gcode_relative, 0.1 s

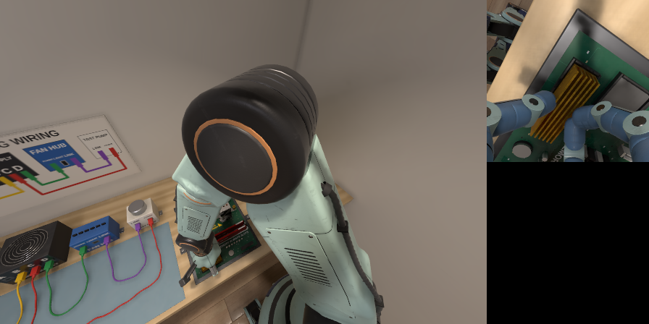R 244 198 38, 0 0 -100, 100 6 0, 14, tips 0 -20 145, 3 11 141, -7 11 142. Base. Camera 42 170 697, 63 -33 -70, -47 -88 0

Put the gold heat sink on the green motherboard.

G91 G1 X0.2 Y-0.6 Z-0.8 A-0.2 B-0.1 C0.0 S16.5
